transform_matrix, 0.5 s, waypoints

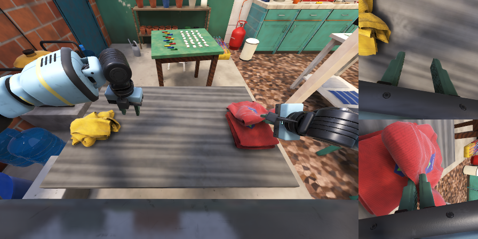R 492 -339 135, 70 3 -71, 71 2 70, 6. L 527 202 132, 9 14 -99, 2 -99 -14, 45. Base. Head 0 52. Camera 195 0 506, 61 0 -79, 0 -100 0
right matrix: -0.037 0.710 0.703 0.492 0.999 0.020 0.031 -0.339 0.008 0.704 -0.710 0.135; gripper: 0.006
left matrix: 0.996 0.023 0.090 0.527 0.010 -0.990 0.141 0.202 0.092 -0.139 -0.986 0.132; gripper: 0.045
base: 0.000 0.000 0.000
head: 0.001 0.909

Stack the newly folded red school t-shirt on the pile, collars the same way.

right matrix: -0.068 0.710 0.701 0.459 0.998 0.043 0.054 -0.342 0.009 0.703 -0.711 0.095; gripper: 0.005
left matrix: 0.996 0.023 0.090 0.526 0.010 -0.990 0.140 0.202 0.092 -0.139 -0.986 0.132
